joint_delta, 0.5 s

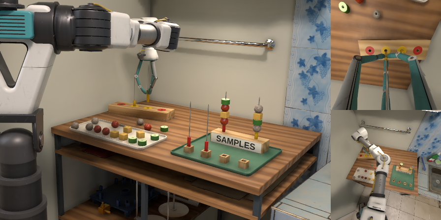R joints 86 39 -79 62 82 -93 -9, 722 -381 116, 0 0 -100, 85 52 0, 7, tips 0 -9 199, 9 5 199, -9 5 199. Torso joints 327. Base. Camera -1043 -327 501, 96 -7 -26, -7 -100 2

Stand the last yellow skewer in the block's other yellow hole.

R479498482495500537498493t500506498i490495496m510494496 B500500500
